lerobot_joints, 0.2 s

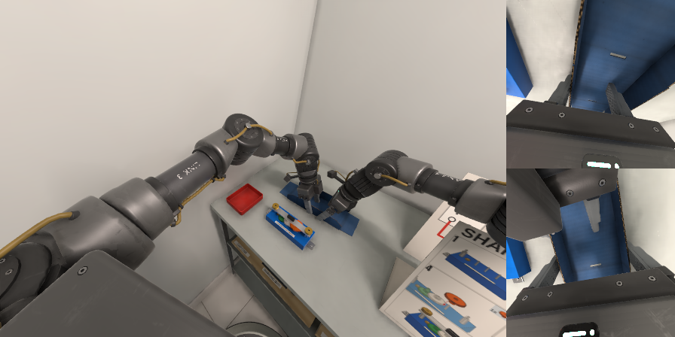R joints 88 15 -104 74 -57 6 78, 623 -71 872, 10 31 -95, 95 -31 0, 110. L joints 92 -3 -122 54 -45 34 53, 619 -19 866, -10 -36 -93, 96 -28 1, 61. Torso joints 731. Base. Camera 127 35 1436, 69 31 -65, 40 -91 0
{"right_j1.pos": 88.4, "right_j2.pos": 15.4, "right_j3.pos": -104.0, "right_j4.pos": 74.1, "right_j5.pos": -57.1, "right_j6.pos": 6.2, "right_j7.pos": 78.4, "right_grip.pos": 100, "left_j1.pos": 92.0, "left_j2.pos": -2.8, "left_j3.pos": -122.5, "left_j4.pos": 53.8, "left_j5.pos": -44.8, "left_j6.pos": 34.5, "left_j7.pos": 53.4, "left_grip.pos": 55, "t1.pos": 731.1, "forward.pos": 0.0, "left.pos": 0.0, "turn_left.pos": 0.0}

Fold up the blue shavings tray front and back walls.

{"right_j1.pos": 88.1, "right_j2.pos": 15.2, "right_j3.pos": -104.0, "right_j4.pos": 73.5, "right_j5.pos": -57.2, "right_j6.pos": 6.6, "right_j7.pos": 78.3, "right_grip.pos": 100, "left_j1.pos": 91.7, "left_j2.pos": -3.1, "left_j3.pos": -122.8, "left_j4.pos": 52.8, "left_j5.pos": -44.9, "left_j6.pos": 35.1, "left_j7.pos": 53.3, "left_grip.pos": 55, "t1.pos": 731.0, "forward.pos": 0.1, "left.pos": 0.0, "turn_left.pos": 0.0}
